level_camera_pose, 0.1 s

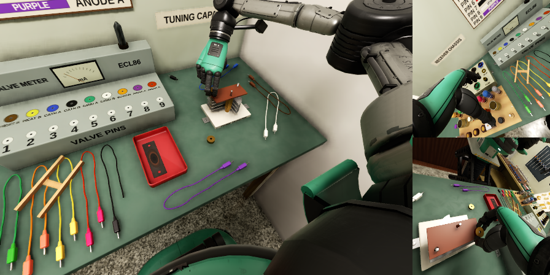R 50 359 446, 1 100 0, -32 1 -95, 19, tips 15 30 124, 24 64 125, 6 64 124, -9 40 60, -21 40 54. L -454 190 -25, 0 100 0, 46 0 -89, 96, tips 15 12 123, 21 -106 124, 4 -106 125, -13 -107 122, -28 -104 102. Base. Head -28 47. Camera 1261, 6 81 58, 100 -7 0
R513590362501600500468501405019t500500500i500500500m500500500r500500500l500500500 L387547244500600500546500411096t500500500i500500500m500500500r500500500l500500500 B500500500 E500500

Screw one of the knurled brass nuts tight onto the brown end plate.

R513590361500600500424500435004t502511497i499495499m500497499r500500499l500500499
